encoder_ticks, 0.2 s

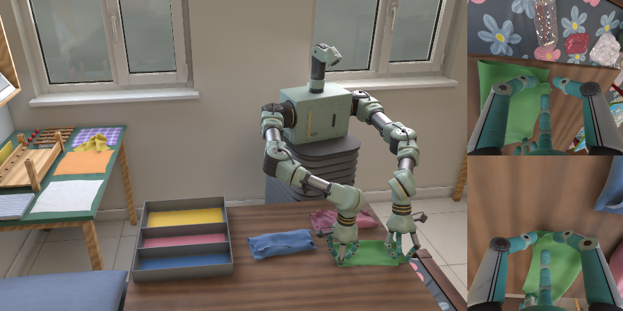R joints 87 27 -96 63 -119 99 42, 625 -219 29, 0 0 -100, -80 59 0, 31, tips 0 -23 147, 20 12 146, -20 12 147. L joints 87 -3 -100 42 -117 79 53, 690 -24 32, 29 -6 -96, 86 46 23, 30, tips 0 23 147, 20 -12 146, -20 -12 146. Torso joints 239. Base. Camera 1482 -897 973, -84 29 -47, 34 94 -2
3043,2353,953,2761,693,3172,2526,31,0,-23,147,20,12,146,-20,12,147,3041,2010,905,2531,715,2946,2649,30,0,23,147,20,-12,146,-20,-12,146,239,0,0,2048

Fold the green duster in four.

3053,2353,952,2761,696,3181,2522,31,0,-24,147,21,12,146,-20,12,147,3050,2010,906,2529,719,2955,2641,31,0,23,147,21,-12,147,-20,-12,147,239,0,0,2048
